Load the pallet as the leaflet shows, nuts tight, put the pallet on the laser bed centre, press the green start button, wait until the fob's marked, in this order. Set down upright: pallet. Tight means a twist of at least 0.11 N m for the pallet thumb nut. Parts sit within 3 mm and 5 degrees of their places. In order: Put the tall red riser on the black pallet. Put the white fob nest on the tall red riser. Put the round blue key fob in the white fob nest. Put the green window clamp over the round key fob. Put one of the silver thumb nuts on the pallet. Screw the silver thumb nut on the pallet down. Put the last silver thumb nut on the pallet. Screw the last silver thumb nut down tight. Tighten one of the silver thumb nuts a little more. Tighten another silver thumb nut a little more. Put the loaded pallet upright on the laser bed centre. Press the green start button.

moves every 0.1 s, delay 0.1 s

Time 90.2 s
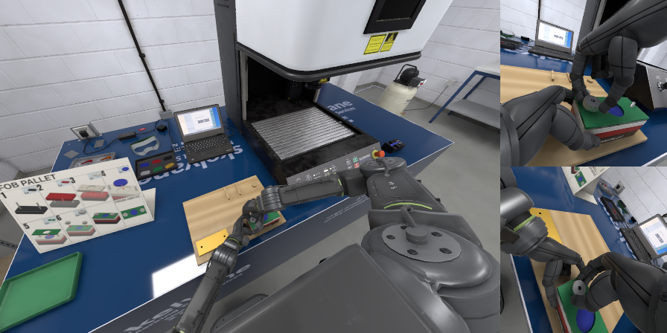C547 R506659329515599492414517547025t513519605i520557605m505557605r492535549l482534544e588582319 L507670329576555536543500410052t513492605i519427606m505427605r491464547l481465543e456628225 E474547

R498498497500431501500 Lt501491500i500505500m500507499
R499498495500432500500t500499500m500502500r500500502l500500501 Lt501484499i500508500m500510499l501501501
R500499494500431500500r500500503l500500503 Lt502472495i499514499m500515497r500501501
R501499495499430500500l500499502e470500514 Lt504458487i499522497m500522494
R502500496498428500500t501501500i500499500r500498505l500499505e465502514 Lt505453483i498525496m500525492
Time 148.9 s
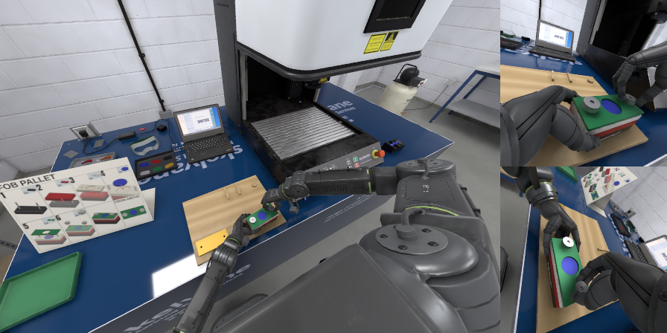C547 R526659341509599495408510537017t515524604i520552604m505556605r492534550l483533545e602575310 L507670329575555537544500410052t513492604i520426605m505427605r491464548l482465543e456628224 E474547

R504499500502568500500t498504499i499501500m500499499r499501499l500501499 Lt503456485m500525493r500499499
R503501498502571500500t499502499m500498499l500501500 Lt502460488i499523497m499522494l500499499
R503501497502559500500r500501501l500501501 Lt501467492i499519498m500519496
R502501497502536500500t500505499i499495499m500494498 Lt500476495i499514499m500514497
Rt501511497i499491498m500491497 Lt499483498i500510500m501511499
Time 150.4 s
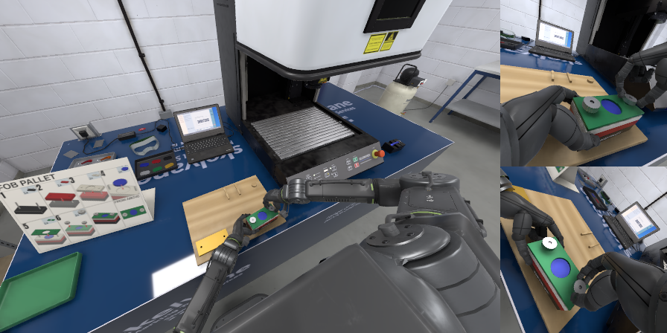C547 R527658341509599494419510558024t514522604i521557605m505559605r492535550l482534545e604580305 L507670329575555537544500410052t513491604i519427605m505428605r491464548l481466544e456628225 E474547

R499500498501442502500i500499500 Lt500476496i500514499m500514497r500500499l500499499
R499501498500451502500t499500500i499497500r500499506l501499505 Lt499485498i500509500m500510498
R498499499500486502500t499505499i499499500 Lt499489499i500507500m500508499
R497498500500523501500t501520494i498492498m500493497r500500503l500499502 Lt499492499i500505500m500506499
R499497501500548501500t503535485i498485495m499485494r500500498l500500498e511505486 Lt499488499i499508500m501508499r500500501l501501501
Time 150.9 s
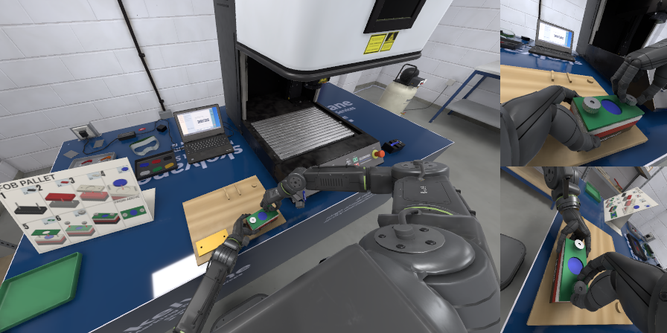C547 R526659341510600500400510502023t514521604i520556605m505557605r492534555l482533550e600577310 L507670329575555536544500410053t513493604i520426605m505427605r491464547l481464542e456628224 E474547

R499497502500556501500t505539479i498483493m499483492 Lt500477497i499513500m500513498r500501502
R500498501501560501500t505535482i498485494m499486494r500500498 Lt502463491i499522498m500521495l501501502
R501498501501563501500t505532485r500500498l501500498 Lt504454484i498527495m500526492l500500501
R501499499502564501500t503527489i498488496m500489496r500500498 Li498528495m500526492r500499499
R501501498502563500500t502521492i499491497m501492497r500500498l500500498 Li498527495l500499499
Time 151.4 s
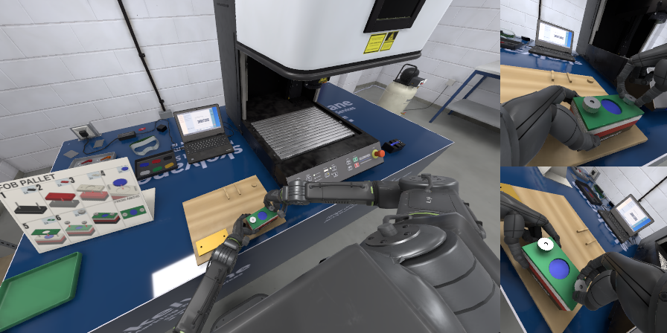C547 R527659341505599492438510578017t513525604i519555605m504555604r492534552l483533546e604581304 L507670329575555536544500410052t513491604i520427605m506428605r492465548l482466544e456628225 E474547

R501501498502546500500t502515496i500494499m501495499r500500498l500500498 Lt503459487i499523497m499523494
R500500498501525500500t502510497i500496499m501497499r500500498 Lt501466491i499519498m500519495
Rt503507499i499497500m500497500r500501498l500501498 Lt500475495i499514499m500514497r500500499l500500499
Rt503505499i499498500m500498500l500501499 Lt500483497i499510499m500511498
Rt503504499l500501500 Lt499488499i500508500m500508499
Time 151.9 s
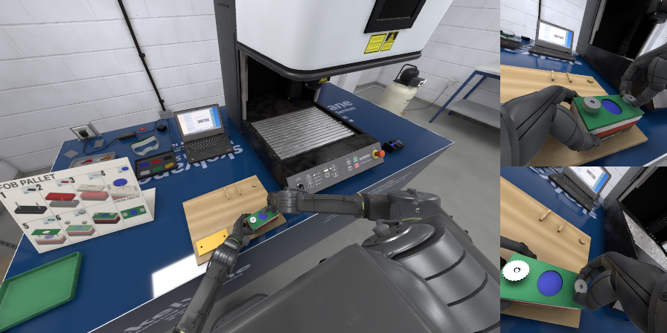C547 R527659341500600492485508598019t512524604i520556605m505557605r492534548l482534543e600591301 L507670329576555536544500410053t513492604i520426605m505427605r492464547l481465543e456628225 E474547

Rt503504499i499498499m500498499r499501500 Lt499492499i500506500m500506499
Rt501502500i500499500m500499500r499500500 Lt499490499i500507500m501507499r500500501l501500501
Rt499500500i500501500m500501500r500499500 Lt500482498i499511500m501510498
Rt500499500r501499500 Lt501470495i499517499m500517497
R500500498t500498500i500502500m500502500 Lt503456486i498525496m499524493
R500500498t500498500i500502500m500503500 Lt504454484i498527496m499525493
Rt500497500i500503500m500503500 Lt503455485i498526496
Ri500503500 Lt503459487i499524497m500523494r500500499
Rt500497500i500502500m500499500l500499500 Lt502464490i499520498m501520495l500500499
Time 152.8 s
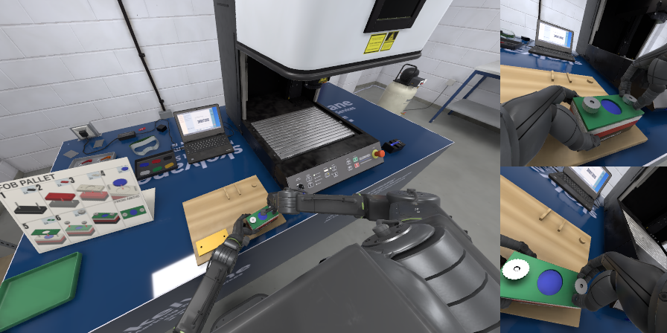C547 R527659341501600492484508598026t511521604i521559605m505560605r492534548l482534544e600591301 L507670329575555536544500410052t513492604i519427605m505428605r492464548l482465543e456628225 E474547

Rt501498500i499500500m500499500r500500502l500498502 Lt501473495i499515499m501515497
Rt501498500i499500500m500501500r499501504l500499503 Lt500481497i499511500m501512498
R499492498t501498500i500501500r499500504 Lt499486499i500509500m500509499
R499484498i500501500l500500502 Lt499490499i500507500m500507499
R496483496500494500500r500500502 Lt499489499i500508500m500508499
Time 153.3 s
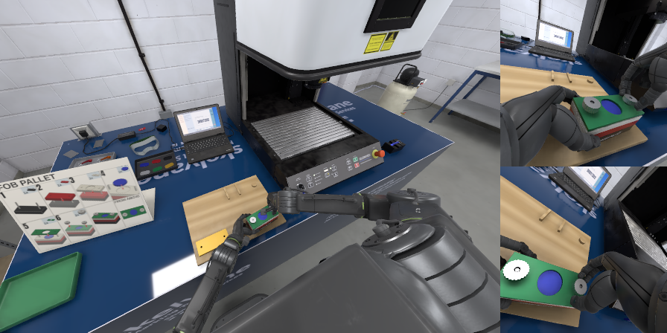C547 R527658341501600492484508598031t512518604i520561606m505561605r492534552l482533547e600591301 L507670329575555536544500410053t513493604i520426605m505427605r492464547l482465542e456628225 E474547

R493488494501487500500r500500502l500500501 Lt500480498i499512500m500512498r500500501l500500501
R490494492501481501500l500500501 Lt501467493i499519498m500518496
R489498492501478501500r500500502l500500501 Lt504454484i498526496m500525493
R488499491501477501500l500500501 Lt504454483i498527495m500525492
R488499492501477501500l501500501
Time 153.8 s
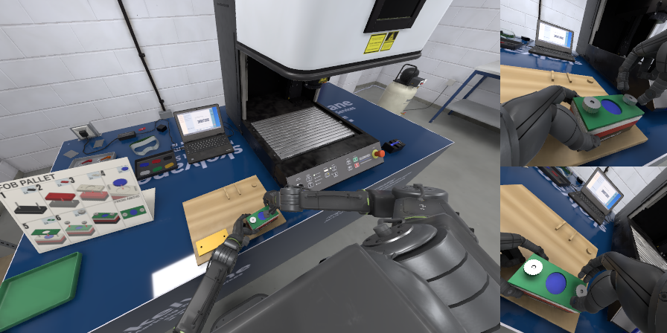C547 R523654338502600493462507592032t512517604i520561606m505562605r492534555l482533548e602588302 L507670329575555536544500410052t513492604i520427605m505428605r492464548l481465543e456628225 E474547

R488499491501478502500l501500501 Lt503458486i499525496m500524493r500500499
R488499491501478502500e500491506 Lt502464490i499520498m500520495l500500499
R488499491501477502500l500500501 Lt501473495i499516499m500516497
R488499491501477501500 Lt500481498i499511500m500512498
R488499491501477501500 Lt499486499i500509500m501509499
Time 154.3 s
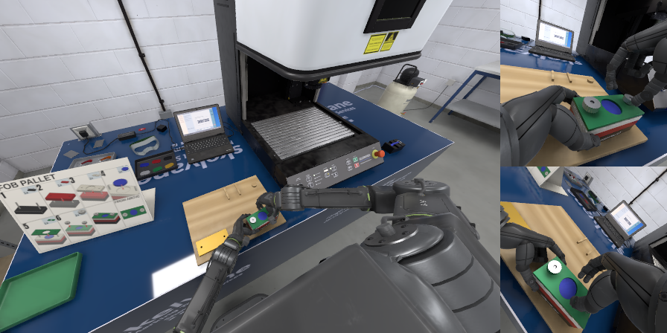C547 R518654335502600496432505573032t512517604i520561606m505562605r492534555l482533550e602585304 L507670329575555536544500410052t513492605i520427605m505428605r492464547l481465543e456628225 E474547

R488499491501477502500 Lt499489499i500507500m501507499
R488499491501478502500
R488499491501478502500 Lt500479497i499512499m500512497r500500501l501500501
R487498491501477501500 Lt502464491i499520498m500519495
R488499491501477501500 Lt504454484i498527496m499525493
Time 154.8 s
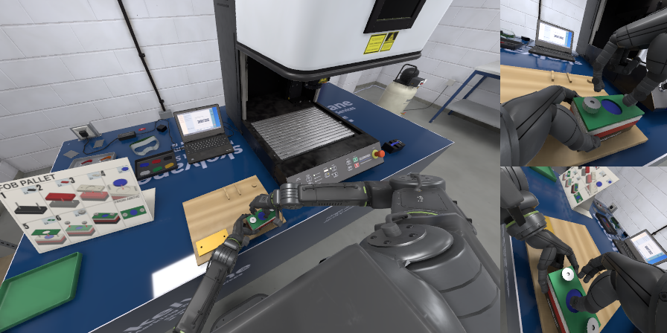C547 R513655332502600498411502545032t512517604i520561606m505562605r492534555l482533550e601583306 L507670329575555536544500410053t513493604i520427605m505428605r492464547l482465543e456628225 E474547

R488499491501477501500 Lt504454483
R488499491501478502500 Lt503456485i498526496r499500499
R489501492501480501500 Lt503459487i499523497m500522494
R491504494501483501500 Lt501467492i499519498m501519496l500500499
R494510496501489501500 Lt500476495i500514499m501514497
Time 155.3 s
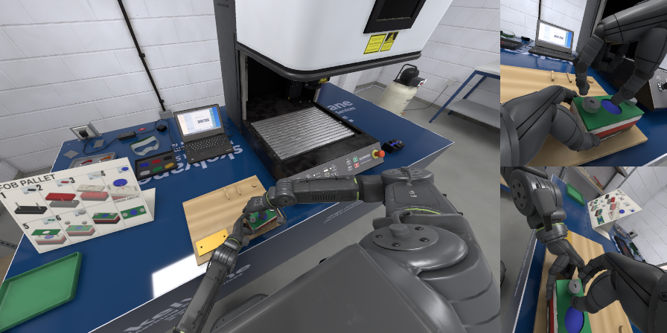C547 R507655329500600500401500513032t512517604i520561606m505562605r492534555l482533550e597582311 L507670329575555536544500410052t513491605i520427605m504428605r491464547l482465543e456628225 E474547

R497514497 Lt499483498i500510500m501511498
R499512497 Lt499488499i500508500m501508499
Lt499490499i499506500m501507499
Lt499488499i499508500
Lt500479497i499512499m500512498r500500501l500500501
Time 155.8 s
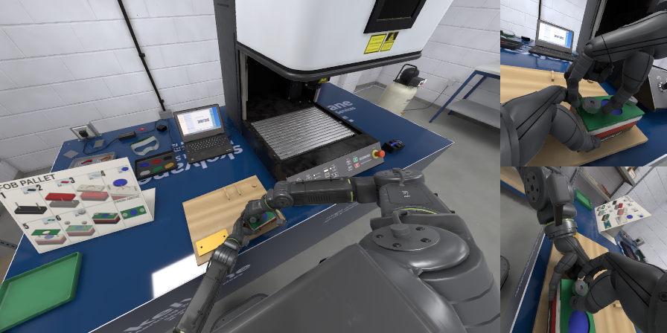C547 R507659328499600500400499506032t512517604i520561606m505562605r492534555l482533550e595585311 L507670329575555536544500410054t512493604i519427605m506427605r491464547l482465543e456628224 E474547

Lt502465492i499519498m500519496
Rt500502500i500498500m500498500 Lt504453484i499526496m499525493
Rt500505500i500494500m500495500
R499500499500502499500m500495500 Lt503456485i498525496m500524493r500500499
R499500499500503499500t500505500i500494500m500495500 Lt502460488i498522497m500521494l500500499
R499499499500505500500t500504500m500496500 Lt501468493i499518499m500518496
R500499498500511500500t501513497i499493498m500494498r500500499l500500499 Lt500477496i500513499m500513497r500499499
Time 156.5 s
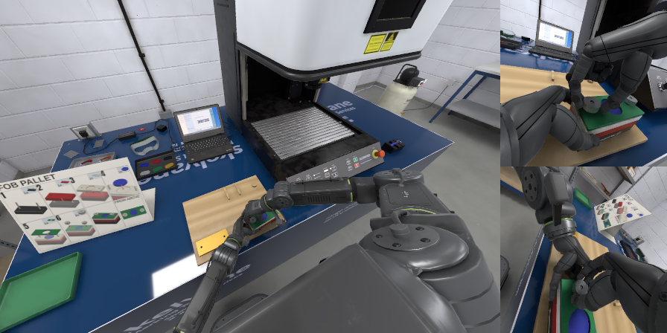C547 R506660328500600500400500508022t513521605i520556606m505557605r492534555l482533550e595585311 L507670329575555536544500410052t513492604i519427605m505428605r491464547l481465543e456628224 E474547

R500499498500519500500t503529488i498486495m499488494r500500497l500500498 Lt500484498i500510500m501510498
R500500498500525500500t505536481i497482492m499483491l501500498 Lt499488499i500508500m501508499
R499499499501528500500t505532485i498484494m499485493l501500498 Lt499490499i500507500m501507499
R499499500501529500500t504527489i498485495m499485494r500500498l501501498 Lt500485499i499509500m500509499r500500501
R499498500501529500500t504520493i499489497m499488496r500500498 Lt501475496i499515499m500514497r500501501l501500501
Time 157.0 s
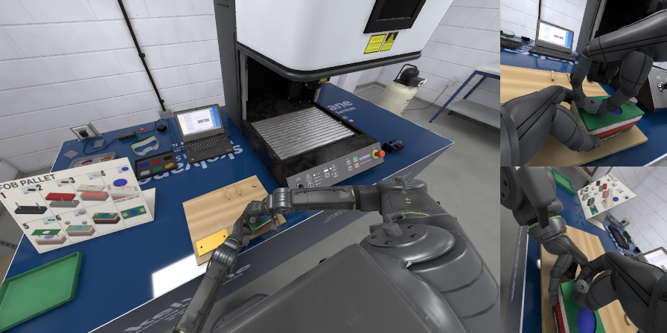C547 R507660328500600499406500535017t511525604i519554605m506555605r492534553l482533548e597589307 L507670329575555536544500410054t512493604i520426605m505427605r491463546l481465542e456628225 E474547

R500499499500528500500t505518494i498491497m500491497r500500498l500500498 Lt502461489i498522497m500522494
R500499499500528500500t505515495i498492497m500493497r500500498l500500498 Lt504454484i498527496m500526493
R500499499501528500500t505511497i498494498m500495498r500500498
R499499499501528500500t504508499i498495499m500496499e490520488 Lt503457485i499525496m499524493
R499499499501521500500t501504500i499498500m500498500 Lt502462488i499522497m500521494r500499499l500500499
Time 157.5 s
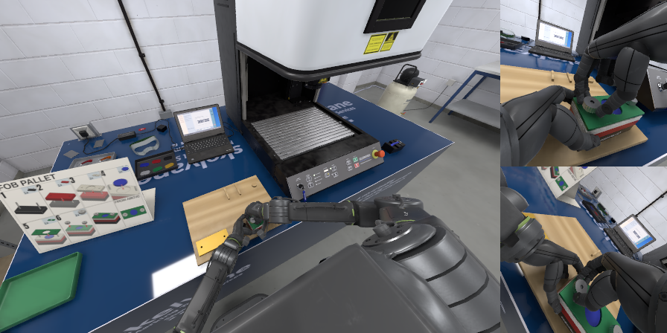C547 R507660328500600499430500572018t511524604i521554605m505555605r492534550l482533545e596598300 L507670329575555536544500410052t513492605i519427605m506428605r491464547l482465543e456628225 E474547

Rt500501500i501500500m501500500r500500501l500500501 Lt501470493i499517498m500517496
Rt500500499i501501500m500501500 Lt500479497i499512500m501513498
Rt501499499i500502499m500502499 Lt499485499i500509500m500510499
Rt501499500i500503500m500503500 Lt499489499i500507500m500508499
Rt501497500i500504500m500504500 Lt499490499i500506500m500507499
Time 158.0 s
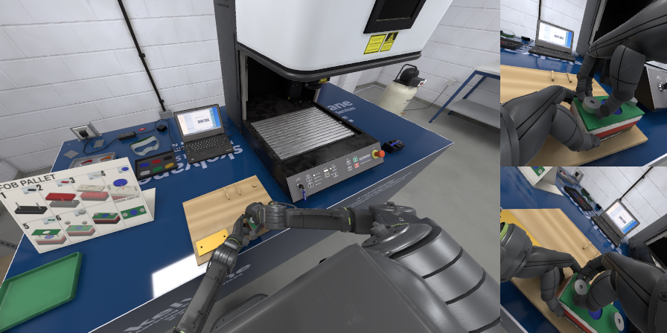C547 R506660329500600500445500583022t510521604i521555605m505556605r492534550l482533546e593602298 L507670329575555536544500410053t513493604i520426605m505427605r491463547l481465542e456628225 E474547

Rt500497500 Lt500485499i499509500m501509499r500501501l501500501
R500499498t500498500i500502500m500501500r500500501 Lt501473495i499516499m500515497
Rt501499500i499501500r500500502l500500501 Lt503459488i499523497m500522494
Rt502500500r500500504 Lt504454483i498527495m499525492
Rl500500501
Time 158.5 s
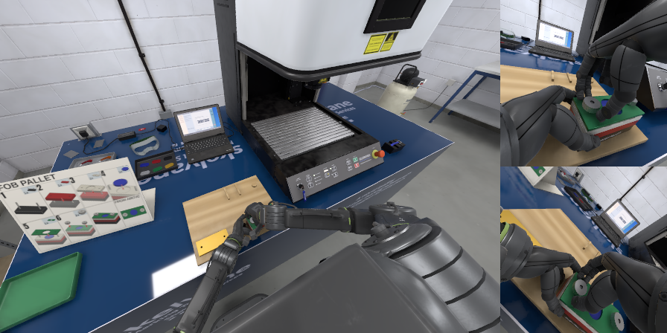C547 R507660328500600500444500583028t511518604i521559605m505559605r492534552l482533546e593602298 L507670329575555536544500410052t513492604i520427605m505428605r492464548l482465543e456628225 E474547

Rl500500501 Lt503457486i498525496m500524493r500499499
Rr500500501l500500501 Lt502463490i499521498m501521495l500500499
Rt500501500r500500501l500500501 Lt501471494i500516499m501516497
Rl500500501 Lt500480497i500512500m500512498
R500499498500499500500t500499500i500501500m500501500l501499503 Lt499487499i500509500m500509499
R499499498500486500500t500499500 Lt499491499i500506500m501507499
R499499498500469500500l500500501 Lt499490499i500507500
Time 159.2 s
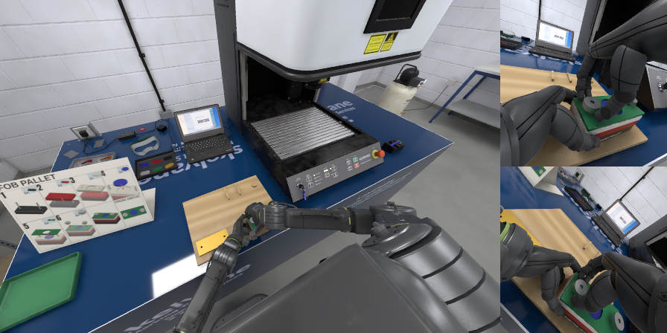C547 R506660328500600500443500582029t512519604i520560605m505560605r492534555l482533549e593601298 L507670329575555536544500410053t512493605i520426606m505427605r492464547l482465542e456628225 E474547

R500499499500457500500 Lt500482498i499511500m500511498r500501501l500500501
R501499499500452500500t500501500i500498500m500498500 Lt501468493i499518498m500518496
R500499499500450500500t501507499i499496499m500497499 Lt504455485i498526496m499525493
R500499500500452500500t500501500i500499500m500499500l500500501 Lt504454483i498527495m500525492
R500498501500467501500t500504500i500495500m500495500 Lt504455484i498526496
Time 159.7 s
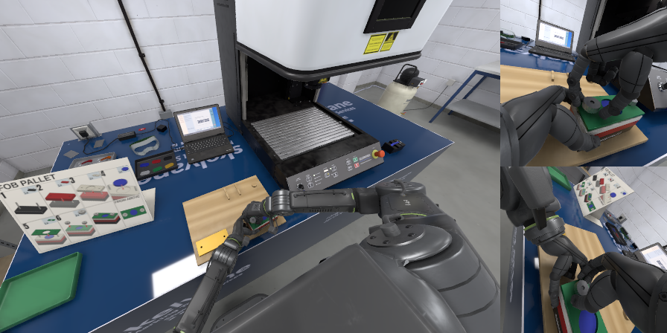C547 R506660328501600500404501529024t513521604i520558605m505558605r492534555l482533550e596590307 L507670329575555536544500410052t513492604i520427605m505428605r492464548l482465543e456628225 E474547

R500497501499487501500t500498501i500497501 Lt503458487i499523497m500523494r500499499
R500498499499506501500t500502500i500499500m500499500 Lt502465491i499519498m500519495l500500499
R500499498500519500500t501517495i499494498m500495497r500500499l501500498 Lt501473495i499515499m500515497
R500500497500525500500t503531488i498487495m499488494r500500497 Lt500481498i499511500m500511498
R499499498500528500500t505537481i497482492m499482491 Lt499487499i500508500m500509499
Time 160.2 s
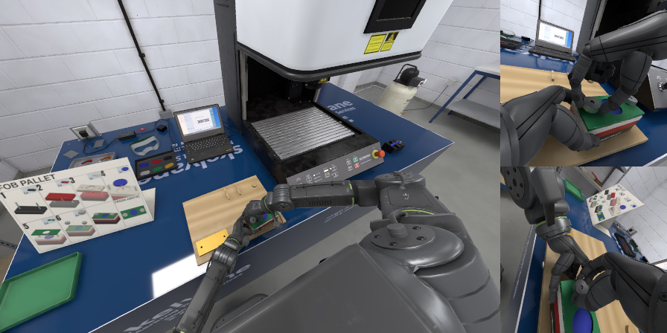C547 R507660328500600500403500523019t512523604i520554605m505556605r492534555l482533550e596586310 L507670329575555536544500410052t513492605i520427605m506428605r492464547l481465543e456628224 E474547

R499498499500528500500t506537480i497482492m499481491l500500498 Lt499490499i500506500m500507499
R499498499501529500500t507538479i497480492m500479490r500500498l500500498 Lt500488499i500508500m500508499
R499498500501529500500i498480492r500500498 Lt501478497i499513499m500513497r500501501l501500501
R499499500501529500500t507535482i499481493m502483492r500500498l501500498 Lt502464491i499521498m500520495
R500499500501528500500t505531485i501483494m505488494r500500498 Lt504454483i498527495m500526492
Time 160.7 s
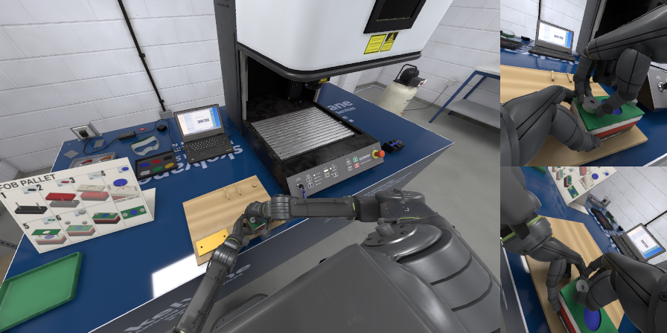C547 R506660328500600499422501562015t512525604i517554605m499551603r492534551l482533547e596594303 L507670329576555536544500410053t513492604i520426605m505427605r492464547l482465543e456628225 E474547

R500499499501527500500t504527489i500487496m505491496r500500498l500500498e491519489
R499499498501520500500t503521493i499490497m501492497r499500498l500500498 Lt504456485i498526496r499499499
Rt504514496i498493498m501494498r499501498 Lt503460487i499523497m499523494
Rt505509498i499496499m500496499l500501499 Lt502467492i499519498m499519496l500500499
Rt506507498i499498499m501497499l500501499 Lt501476496i499514499m500514497
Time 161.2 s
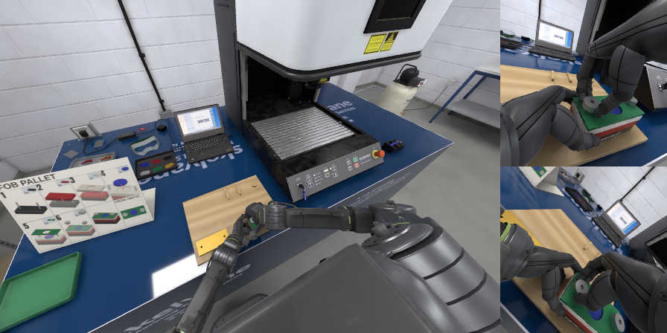C547 R506660328500600500444500583017t509524604i520553605m505555605r492534548l482533544e594601298 L507670329575555536544500410052t513491605i520427605m505427605r491464547l482465543e456628225 E474547

Rt506508498i499497499m500496499r500501499 Lt500483498i499510500m501511498
Rt505509498 Lt500489499i500507500m501508499
R500499498500499500500t502504500i500498500m500498500 Lt499492499i500506500m500507499
R500499498500497500500t499500500i500499500m500501500r500499501 Lt500488499i500509500m500509499l500500501
R500499498500495500500t500499500i500501500 Lt501477496i499514499m500514497r500501501
R500500498500492500500t500498500i500502500m500502500 Lt503462490i499521497m500521495
R499499498500475499500t500498500i500503500m500502500 Lt504454484i498526496m500525493
